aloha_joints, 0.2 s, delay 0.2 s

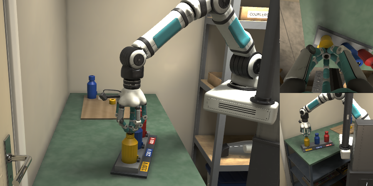R joints -66 37 88 0 55 165, 305 545 162, 0 0 -100, -16 -99 0, 20, tips 0 -17 146, 17 -6 146, 11 15 146, -11 15 146, -17 -6 146. Torso joints 728. Base. Camera -265 1391 581, 51 -81 -27, -84 -55 4
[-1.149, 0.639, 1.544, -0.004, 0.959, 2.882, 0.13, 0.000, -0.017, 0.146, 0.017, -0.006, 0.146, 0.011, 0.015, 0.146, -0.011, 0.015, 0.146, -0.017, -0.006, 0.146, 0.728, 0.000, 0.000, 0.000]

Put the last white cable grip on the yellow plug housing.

[-1.155, 0.656, 1.546, -0.019, 0.941, 2.896, 0.03, 0.000, -0.003, 0.137, -0.004, 0.002, 0.133, -0.002, -0.003, 0.132, 0.002, -0.003, 0.133, 0.003, 0.002, 0.133, 0.728, 0.000, 0.000, 0.000]
